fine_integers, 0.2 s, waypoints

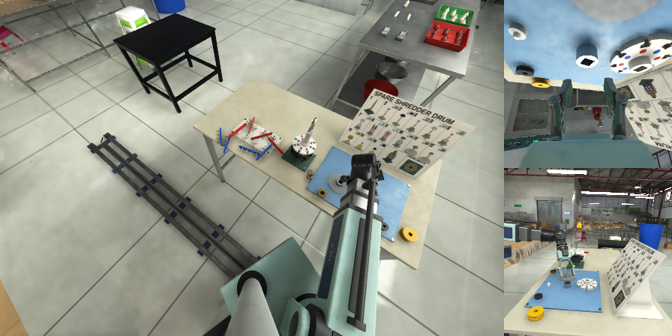R 615 191 75, 48 -39 -79, 64 77 0, 55. Base. Camera -10 226 783, 26 42 -87, 85 -53 0
61522,19051,7467,8462,23515,-2882,5464,0,0,0

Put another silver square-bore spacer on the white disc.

61521,19051,5981,8461,23516,-2881,5463,1,0,1
